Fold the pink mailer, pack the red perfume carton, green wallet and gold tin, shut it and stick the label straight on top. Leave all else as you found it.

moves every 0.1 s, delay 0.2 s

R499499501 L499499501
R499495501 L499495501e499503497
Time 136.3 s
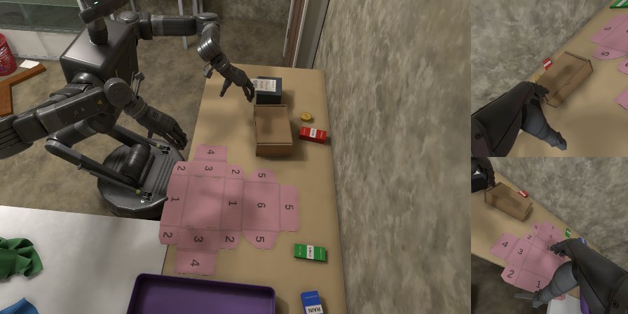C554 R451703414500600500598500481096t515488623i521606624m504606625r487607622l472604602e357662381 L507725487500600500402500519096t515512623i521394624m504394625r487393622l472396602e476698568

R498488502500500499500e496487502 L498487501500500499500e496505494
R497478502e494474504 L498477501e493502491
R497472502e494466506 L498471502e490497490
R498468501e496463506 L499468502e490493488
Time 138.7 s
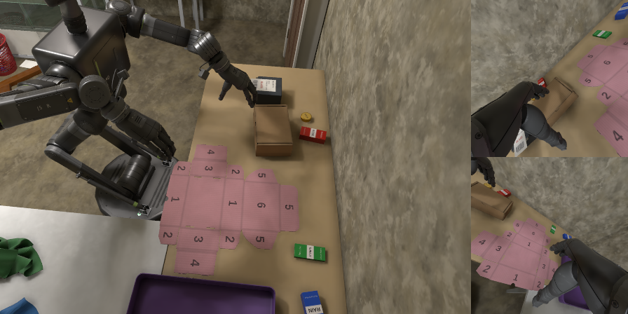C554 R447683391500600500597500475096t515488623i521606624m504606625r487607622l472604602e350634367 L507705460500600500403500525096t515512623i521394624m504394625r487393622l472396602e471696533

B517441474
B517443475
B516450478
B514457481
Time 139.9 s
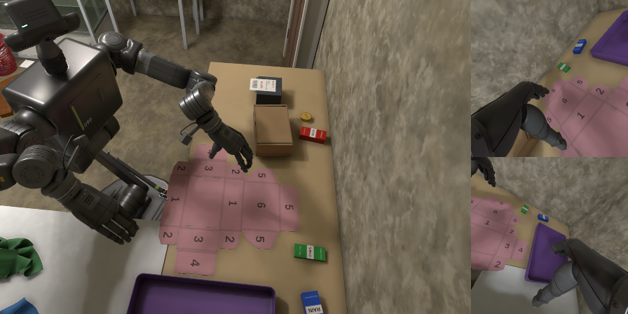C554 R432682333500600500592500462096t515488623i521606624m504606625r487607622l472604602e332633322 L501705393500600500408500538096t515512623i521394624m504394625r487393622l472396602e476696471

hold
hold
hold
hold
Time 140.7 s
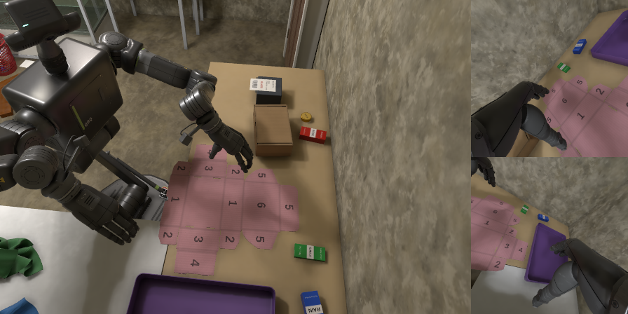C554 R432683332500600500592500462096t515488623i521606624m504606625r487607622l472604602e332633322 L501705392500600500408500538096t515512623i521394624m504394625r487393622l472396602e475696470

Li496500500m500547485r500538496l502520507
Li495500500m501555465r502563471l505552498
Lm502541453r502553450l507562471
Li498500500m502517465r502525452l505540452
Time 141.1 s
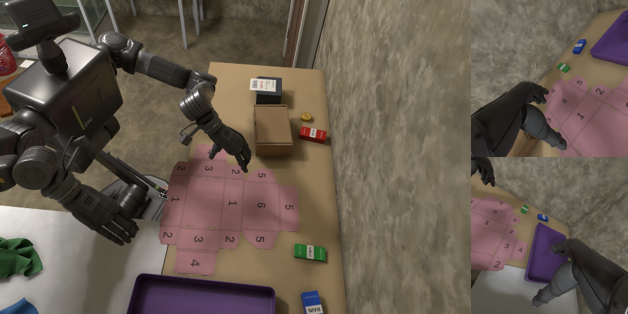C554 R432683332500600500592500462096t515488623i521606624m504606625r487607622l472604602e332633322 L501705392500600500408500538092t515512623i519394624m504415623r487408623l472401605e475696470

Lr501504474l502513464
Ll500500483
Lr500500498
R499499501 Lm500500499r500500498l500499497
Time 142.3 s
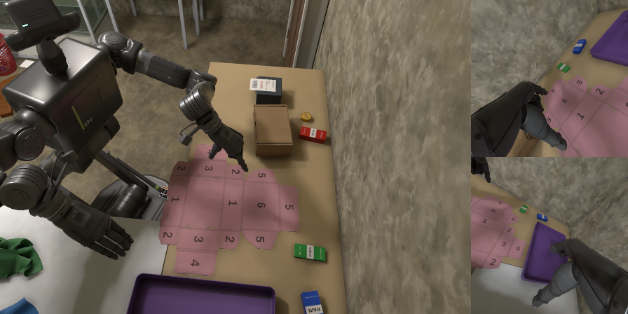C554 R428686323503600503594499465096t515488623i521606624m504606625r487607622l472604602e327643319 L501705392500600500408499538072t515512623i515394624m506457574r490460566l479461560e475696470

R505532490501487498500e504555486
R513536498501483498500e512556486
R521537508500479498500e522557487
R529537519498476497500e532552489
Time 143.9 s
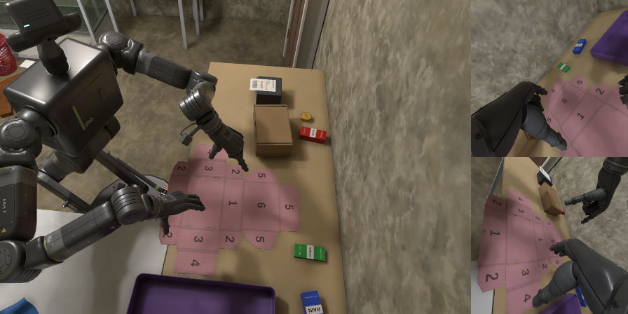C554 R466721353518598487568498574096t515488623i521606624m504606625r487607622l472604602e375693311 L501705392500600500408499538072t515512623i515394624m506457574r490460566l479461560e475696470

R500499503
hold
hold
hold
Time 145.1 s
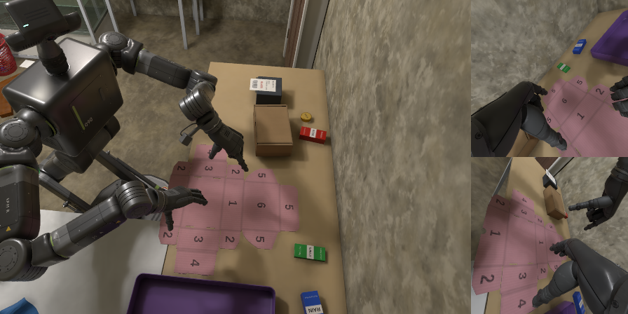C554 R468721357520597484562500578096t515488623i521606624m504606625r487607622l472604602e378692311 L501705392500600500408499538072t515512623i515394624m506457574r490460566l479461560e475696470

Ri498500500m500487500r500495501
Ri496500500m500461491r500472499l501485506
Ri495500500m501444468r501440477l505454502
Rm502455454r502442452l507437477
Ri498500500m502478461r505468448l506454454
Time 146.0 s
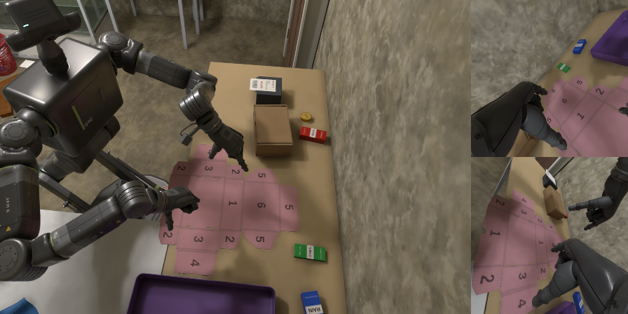C554 R468721357520597484562500578072t515488623i515605624m506544576r490541568l478538563e378692311 L501705392500600500408500538072t515512623i515394624m506457574r490460566l479461560e475696470

R499504509499497498500t500510501i500490501r500500499 L508508506500499501500t500490502i500509502e503498509
R498508514498495496500t500511501i500489501 L513514509500498501500t500489501i500511501e504497514
R499509517498493495500t500511500i500487496 L517517511500497502500t500488500i500513496e503500514
R499509516498493495500t500510495i500487489 L516516510500498502500t500490495i500511492
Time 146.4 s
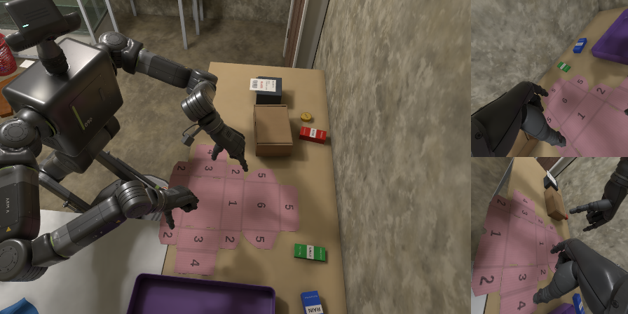C554 R468722358522596484561499580061t515495624i515597625m506544575r490540566l479539560e378693311 L503707393499600501407499538061t515505625i515401625m506457574r490460566l479461560e476696471

R498510516498493495500t500512488i501486483 L516517510500498502500t500490489i500509490
R498509516498493495500t501512483i501489487 L516517510501498501500t500492489i500504492
R498508516498493495500t501510487i501490494 L517517511501497501500t500498494i500504492
R499506516498493495500t501511493i501490499 L516516511500497502500t500497495i500502498
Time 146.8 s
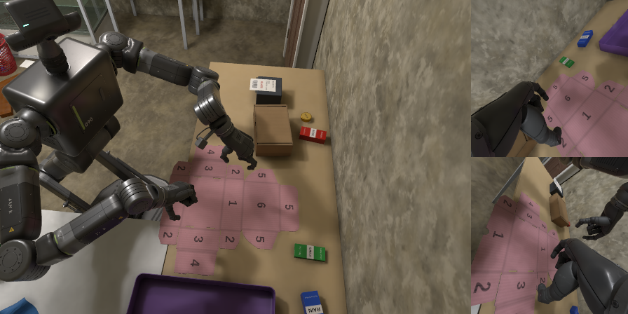C554 R468726364531594484553498585036t516510617i516579611m506544575r490540566l479539560e378695312 L510714397496600501406496535039t516491617i516417616m506457574r490460566l479461560e477697476

R499505516498493494500t500510498i500495500 L516516510500497502500t500493497i500506499m500500499r500500499l500500498
R498504515498492494500t501511499i501494499 L516517510500497502500t500498499i500501500m500499500r500499500l500500499
R498503515498492494500t500500499m500500499 L517516510501497502500t500496500i500504498m500500499r500500499l500500499
R498503514497492494500t499494500i500499500m500500499 L517514511500497502500t500494500i501506498m500500497r500500497l500500497
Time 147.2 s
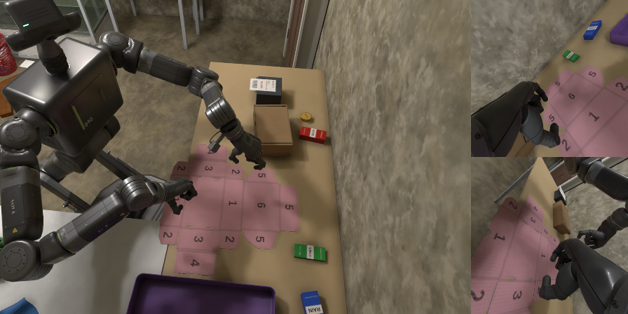C554 R468729369538591484545497589019t517522607i517569608m506544575r490540566l479539560e378698313 L516720400494600502405494532033t516486611i516420612m506457574r490460566l479461560e476699478

R498503515497492494500t500499500i500499500m500499500 L518512512500496502500t500493499i501507498r500500497l501500497
R498504515498492494500m500500501 L519512512500496502500t500504498i500495500m500500502r500500502l500500501
R499507514498493495500t501504500 L519510511501497502500m500500503r500500502l500500502
R499510513498493495500t501504500 L519511511501497503500i499493501r500500502
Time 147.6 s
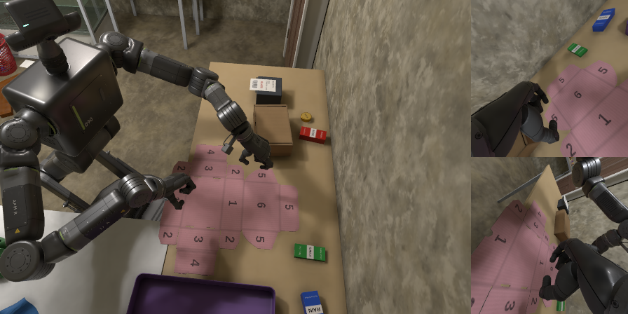C554 R468730375547587486534497594018t516522607i517566608m506544574r490540566l479539560e378700314 L523726404491600502404490527023t515480611i516427610m506456571r490460563l479461557e476701480

R499511513498493495500t500505498i501494498m500500499r500500499l500500499 L518511511501497502500i499498500r500500501l500500501
R498510512498494495500t500501500i500499500m500500499r499500500l500499500 L517512511500497502500
R498510512499494495500t500501500i500499500 L517512511500497502500
R498511512498494496500t500500501i499503501m500500501r500500501 L517513510500497502500
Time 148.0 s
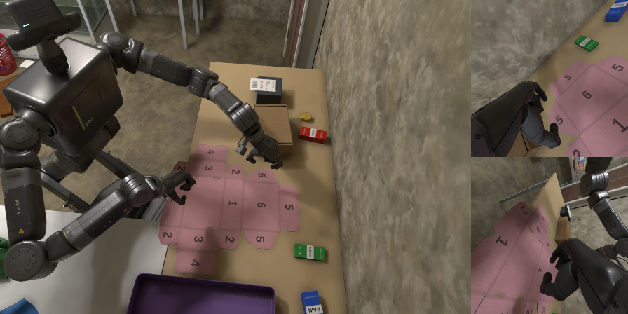C554 R468735381555583489524498597009t517529606i518563607m506543574r490540566l479539559e378703315 L531732408486599503403486522033t516486610i515420611m506456574r490460566l478461559e476701479

R499513511498494496500 L516513510501497501500
R499515511499495497500 L515514509501497501500
R499516510499496497500 L513516508500498501500
R499516509499497497500l500501500 L511518506500498501500
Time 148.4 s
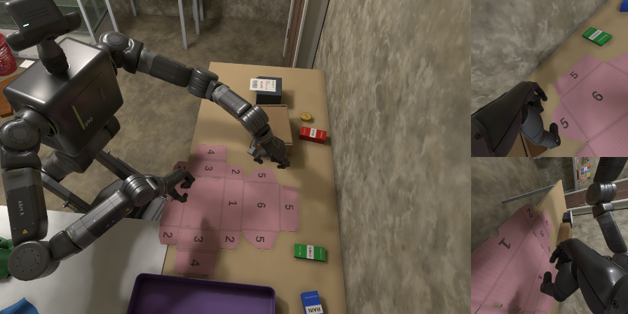C554 R468739385560579491516499599010t517529606i517565608m506543575r490540566l479539560e379706316 L538738412483599503403483518033t516486609i515420610m506456574r490460566l478461559e476700478

R499518508499497497500 L509521507
R499517508499497498500 L508522506500499500500
R498518509499497498500 L508523506500499501500
R499515508499497498500 L507519505
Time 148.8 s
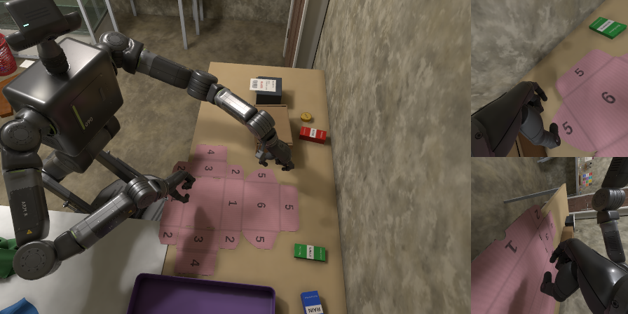C554 R468747388564577493511499599010t517529606i517565608m506543575r490540566l479539560e378710318 L543745414482598503403482516033t516486609i515420610m506456574r490460566l478461559e475701476

L504511503500499500500
hold
hold
R499499501
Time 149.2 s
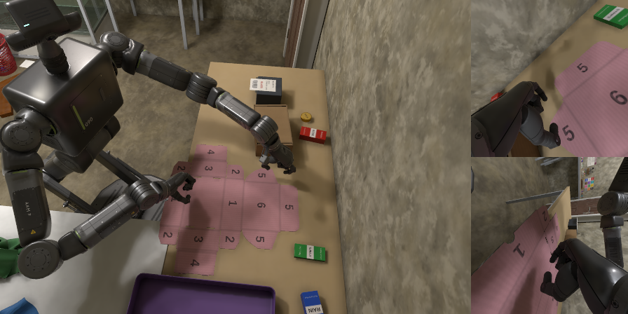C554 R468752391565576494508500600010t517529606i517565608m506543575r490540566l479539560e378713319 L545752416481598503403481515033t516486609i515420610m506456574r490460566l478461559e474703474

hold
hold
L499498501
L499497501
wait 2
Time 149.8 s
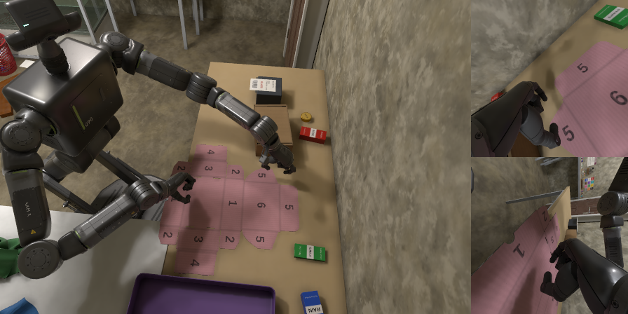C554 R468752391565576494508500600010t517529606i517565608m506543575r490540566l479539560e378713319 L545752416481598503403481514033t516486609i515420610m506456574r490460566l478461559e474703474

hold
R497511501 L495513501
R496522501 L492525500
R495526501 L492527500
R497521500 L496516499
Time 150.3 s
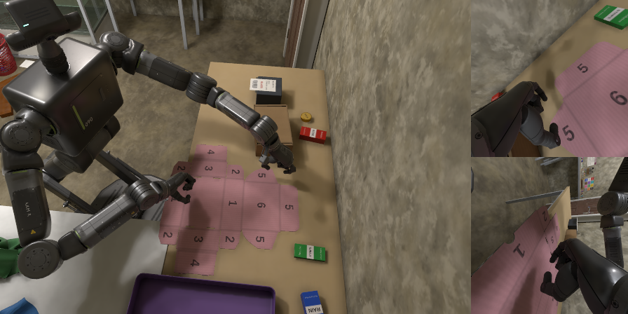C554 R468753391565576494508500600010t517529606i517565608m506543575r490540566l479539560e378713319 L545753416481598503403481514033t516486609i515420610m506456574r490460566l478461559e474703474

R498517500
R499513501 L498502501
R498512501i500500501
hold
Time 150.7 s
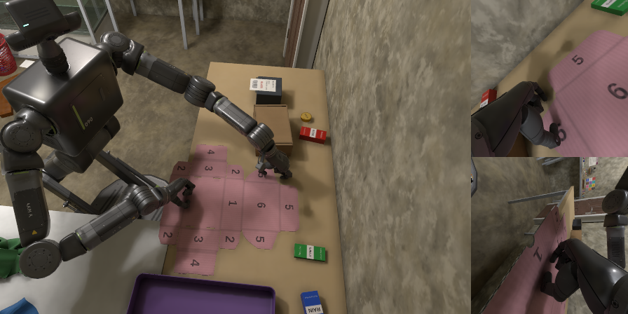C554 R467761391565575495508500600010t517529606i518565607m506543575r490540566l479539560e376716321 L543761415481598503403481514033t516486609i515420610m506456574r490460566l478461559e472707474

R498511500
Rt502499502i499501503
Li500499501
Rt503499502 L497500500e502498503
Ri499501503 L492500498
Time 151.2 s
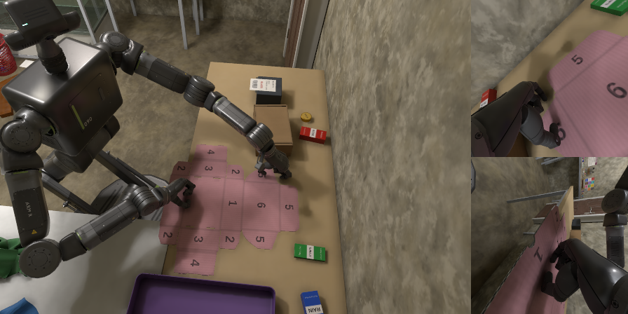C554 R467761391566575495508499600009t516530605i518564606m506543575r490540566l479539560e376717321 L543761415482598503403482515033t516486609i515420610m506456574r490460566l478461559e472707474

Ri499502504 L488499497
L486499496i500500501
Rt504498502 L489495497
Rt504498502 L495490499
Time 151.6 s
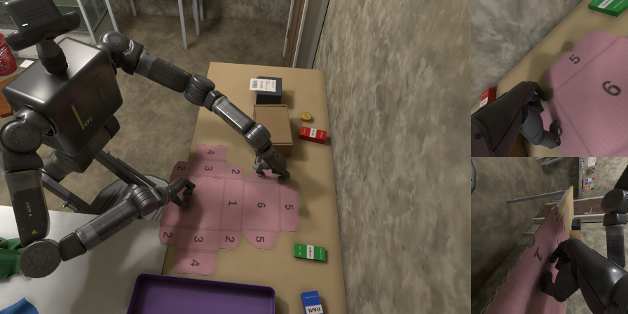C554 R467761391566575495508499600009t516530606i518564606m506543575r490540566l479539560e376717321 L540761415482598503403482514033t516486609i515419610m506456574r490460566l478461559e473708476

Ri499503504 L501489500
Rt505498502 L507492502i501506499
Ri499504504 L509500503i501506499
L506507502
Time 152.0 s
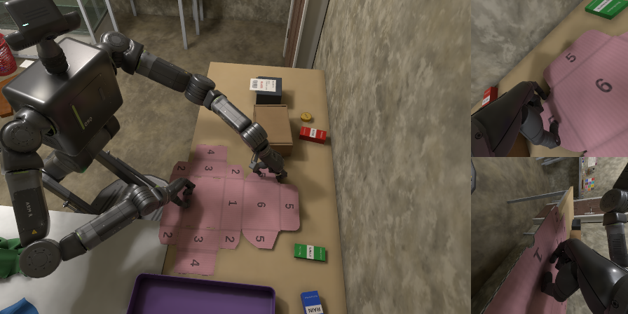C554 R467761391566575495508499600009t516529606i518564607m506543575r490540566l479539560e376717321 L538758414482598503403481514035t516486609i515416612m506456574r490460566l478461559e473708478

L500510500i500500499
Ri499505505 L494506498i500498500
Rt506498502 L493499497500500501500
L496493499500500504500
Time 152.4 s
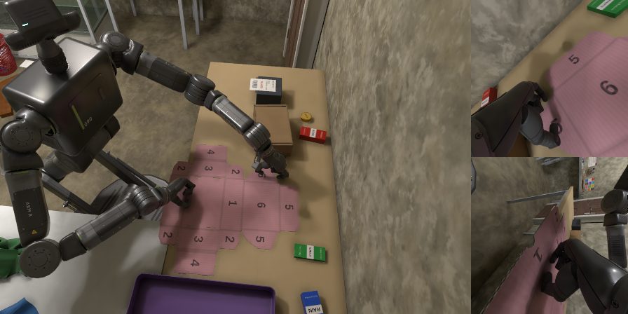C554 R467761391566575495508500600009t516529606i518564607m506543575r490540566l479539560e376717321 L540759415481598503403481514032t515486610i515422611m506456574r490460566l478461559e473708476

R498512499i499506505 L498486499501501507500
L499477499502502510500i501504499
Rt507498502i499507505 L496471499502502510500i501505499
L493468499501501510500i501506499
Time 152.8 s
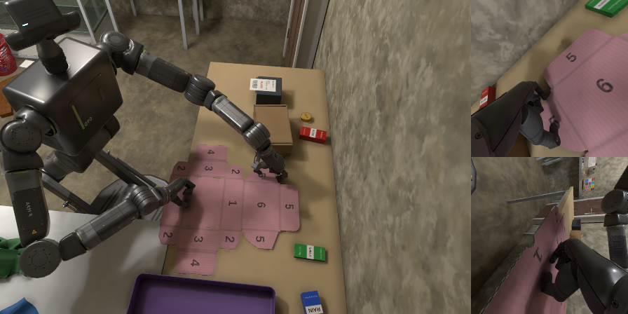C554 R467761391566575495508500600009t516529606i518564607m506543575r490540566l479539560e376717321 L538758414477597503404477514035t515486610i515416611m506456574r490460566l478461559e473707476

L488468500500501507500i501507499
Ri498508506 L483468500500501505500i501509499
Rt507498503 L479470500
L474473500i502512499
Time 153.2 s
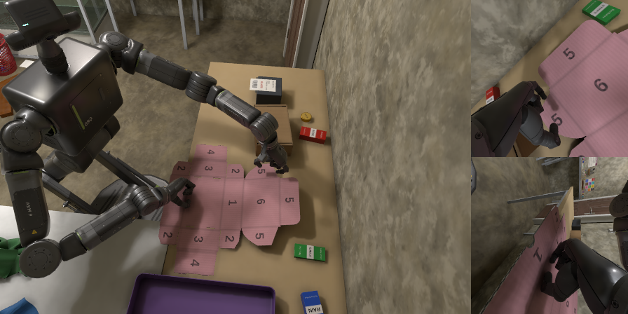C554 R467761391566575495508500600009t517529606i518564607m506543575r490540566l479539560e376717321 L536746415466594506407465515036t516486609i514414611m506456574r490460566l478461559e475699472

L483488500i502514499
Ri498508505 L502510499i502514499
Rt507497502i498509505 L519527498497501501500i502511499
L523533499494501498500
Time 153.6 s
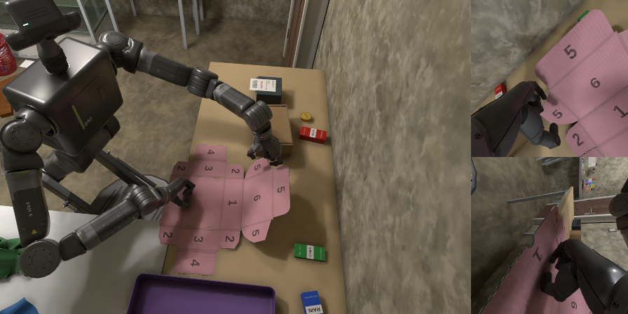C554 R467761391566575495508500600009t517529607i518564608m506543575r490540566l479539560e376716321 L529736415465594505408465515034t516486609i515418610m506456574r490460566l478461559e476699477

Rt508497502 L519533499493500496500
L514532499495500494500i501503500
L508525499498500495500i500501500
L503514499i500499500
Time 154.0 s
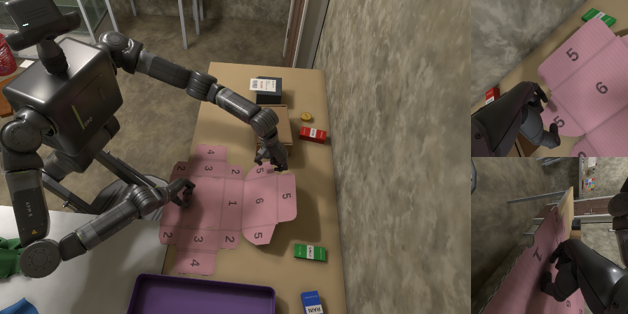C554 R467761391566575495508500600010t517529606i518564608m506543575r490540566l479539560e376716321 L538747415467594500407468517030t515486610i516425610m506456574r490460566l478461559e475701474

Ri498509504 Li500498501
Li500497501
Rt507496502
L501500501i499497500
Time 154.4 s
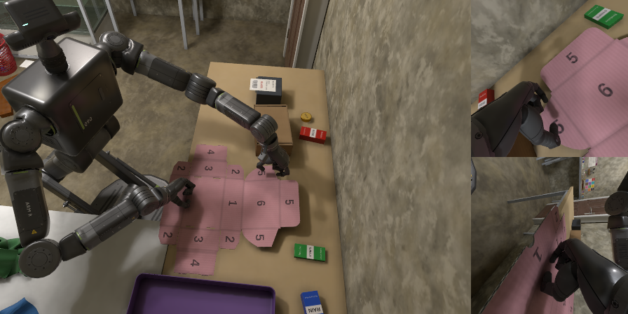C554 R467761391566575495508500600010t518529606i517565608m506543575r490540566l479539560e376716321 L540753414471596498406472518031t515486610i516425610m506456574r490460566l478461559e474704474

Rt507496503 Li499497500
L502503501499500499500t501495497i501503497
L503510500499500498500t501489497i501510497e500503503
L501515500t501489498i501510498e499504501
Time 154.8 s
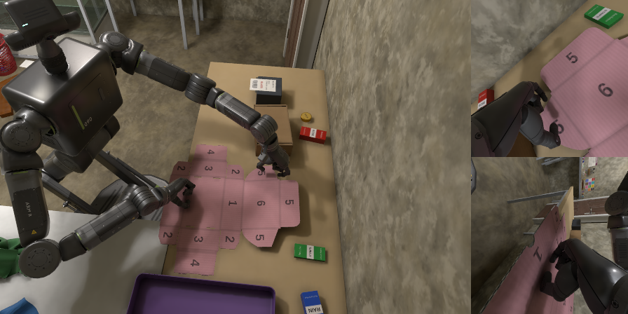C554 R467761391566575495508500600010t518529606i517565608m506543575r490540566l479539560e376716321 L540754414471596498406472518033t516486609i515421610m506456574r490460566l478461559e474704474

L497513500500500502500t501491499i501510500
Rt507496504 L493507499500500505500t501493500i500499500
Rt506496504 L491502499501501506500
L492492500501501505500t500496500
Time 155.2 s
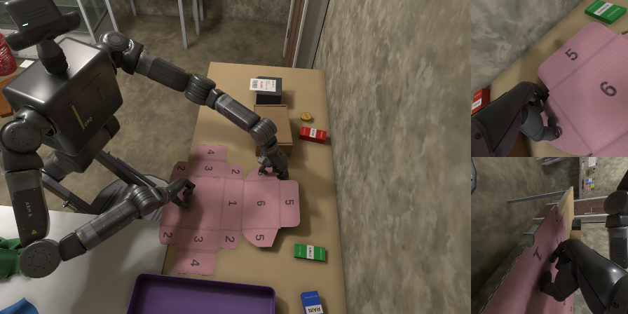C554 R467761391566575495508500600010t518529606i517566608m506543575r490540566l479539560e376716321 L540758414472596498405473518017t517475607i517430608m506456574r490460566l478461559e473705474

Rt506495504i499507504 L493484500t500505499i501506499
L494478500t500500497i502513496m500500498r500499498l501500498
L493478500t500493496i503518493m500500497r500500497l501500497
L491480500t501487495i504519491m500500497r500500497
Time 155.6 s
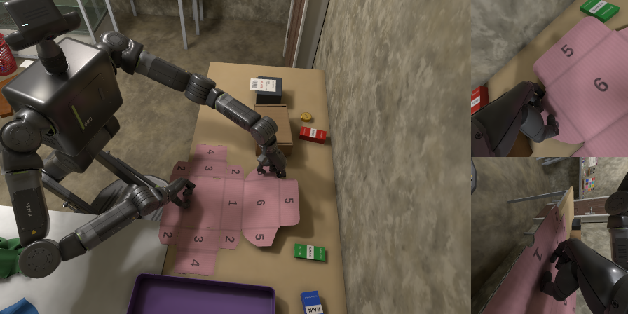C554 R467761391566575495508500600010t518529606i517566608m506543575r490540566l479539560e376716321 L537755414466594499407467518014t517472606i517429608m506456574r490460566l478461559e474704474

L489482500500500501500i503515492m500500497r500500497l501500497
Ri499506504 L486483499t501491497i502515493m500500497r500500497
L484484499i501512495m500500497r500500497l500500498
Rt505495505 L482486500t501497500i502509497m500500497r500500497l500500498
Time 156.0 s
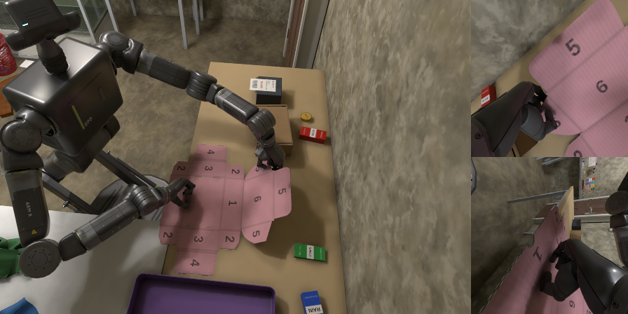C554 R467761391566575495508500600010t518529606i517566608m506543575r490540566l479539560e376716321 L534746414466594499407467518000t518461601i519442604m507457566r490460562l479461556e475703477

L480487500t501500501i501505499l500500498
Ri499506503 L483491500t500505503i500501501m500500497r500499497l500499498
L490496499t500507503i499498502m500499499l500499498
Lt499507503i499497502m500499502r499499499l500499499
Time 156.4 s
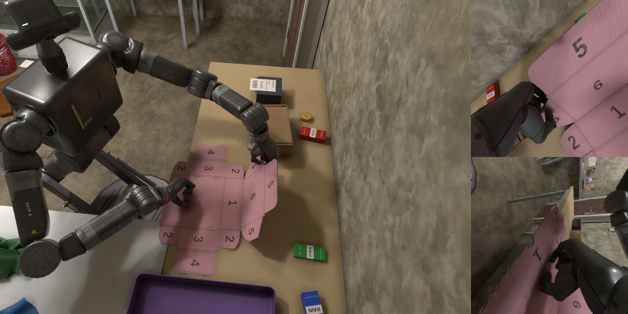C554 R467761391566575495508500600010t518529606i517566608m506543575r490540566l479539560e376716321 L527740415466594499407467518000t518461602i520445605m507457563r490460559l479461553e475704481

Lt499504502i498492502m500500514r500501508l500501507
Rt505494504 Li499492502m500500514r500501508
Ri499505502 Li499494501m499499512
Rt504494504 Lm499498508
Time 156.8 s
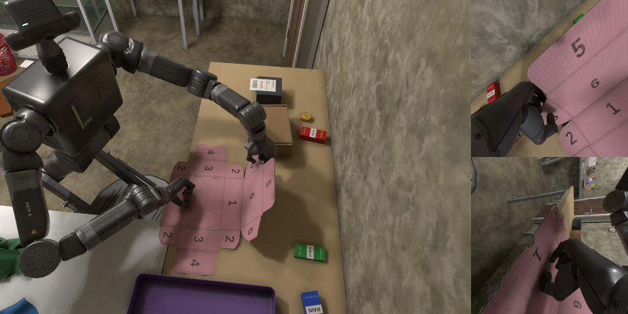C554 R467761391566575495508500600010t518529606i517566608m506543575r490540566l479539560e376716321 L526740415465594499408466518005t518468606i518438608m507457569r490460562l479461556e475704482

R500500500500500500500 L500500500r500500501l500500501
Li500503498
Ri500503502 Li501505498
Ri501496498 Li501507497
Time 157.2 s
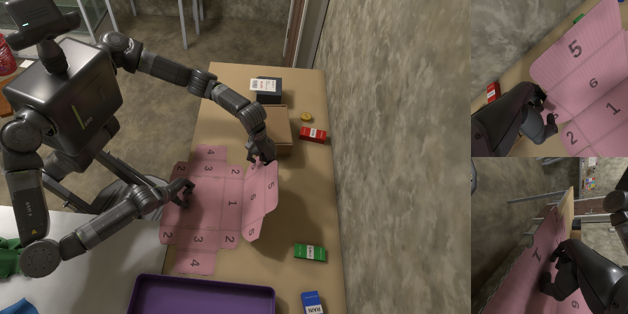C554 R467761391566575495508500600012t518528607i517567609m506543575r490540566l479539560e376716321 L526739415465594499408466518010t517469606i517432610m506456577r490460565l478461559e475704482

Rt501497502i501495498 Li501508497
Rt500497502 Li501508497m500500501
Rt500498501i500498499 Li501509496m500500501
R499508499t499498500 L497501499m500500501
